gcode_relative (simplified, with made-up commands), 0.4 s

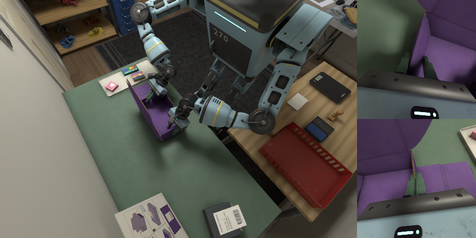R 526 -149 48, 77 -6 -63, -8 -100 0, 2. L 538 84 40, 43 -6 -90, -8 -100 3, 33. Base. Camera 789 378 857, -34 -34 -87, -75 66 4

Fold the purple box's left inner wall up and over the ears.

T1 G91 G1 X2.9 Y-2.6 Z6.1 A0.3 B-0.7 C-0.8 S0.0
T2 G91 G1 X0.9 Y0.5 Z2.7 A0.0 B0.0 C0.0 S32.4
